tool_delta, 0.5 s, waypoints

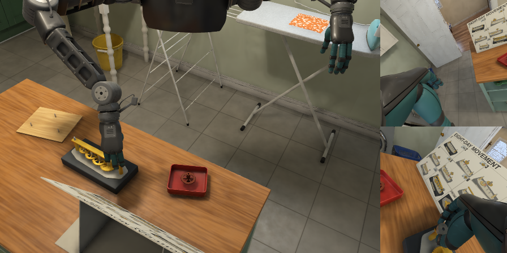R -203 804 698, 0 100 1, 15 1 -99, 19, tips 15 29 124, 24 63 126, 6 64 125, -10 41 65. L 452 528 895, 0 100 0, 3 0 100, 96, tips 15 12 123, 21 -106 124, 4 -106 125, -13 -107 122. Base. Camera 906, 2 68 73, 100 -3 0

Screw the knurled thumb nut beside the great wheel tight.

R501501500499501626484t502517495i498490497m499492497r500500494 L500500500 B500500500
